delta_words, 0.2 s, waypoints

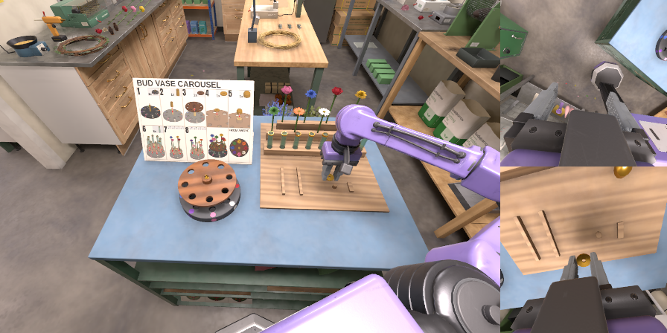R 252 536 419, 0 100 0, 100 0 -5, 26. L -543 193 49, 0 100 0, 92 0 38, 94. Base. Head -23 50. Camera 636, 0 76 65, 100 0 0

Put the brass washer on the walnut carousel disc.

R left 74 up 9 near 3 tipaway 0 close 26 L right 0
